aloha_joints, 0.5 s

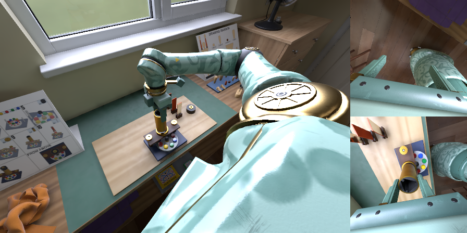R joints 64 68 -60 124 -141 116 121, 399 -312 916, 0 0 -100, -95 30 0, 45. L joints -19 6 7 122 47 -116 35, 243 297 673, 0 0 -100, 0 -100 0, 110. Torso joints 296. Base. Head -52 49. Camera 130 -62 1328, 40 -52 -76, -79 -61 0
[-0.336, 0.098, 0.131, 2.129, 0.822, -2.022, 0.615, 1.00, 1.117, 1.186, -1.040, 2.164, -2.455, 2.033, 2.108, 0.41, 0.296, 0.000, 0.000, 0.000, -0.916, 0.862]

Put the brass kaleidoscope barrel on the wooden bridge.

[-0.336, 0.098, 0.131, 2.129, 0.822, -2.022, 0.615, 1.00, 1.090, 1.196, -1.034, 2.170, -2.450, 2.001, 2.122, 0.34, 0.296, 0.000, 0.000, 0.000, -0.915, 0.862]
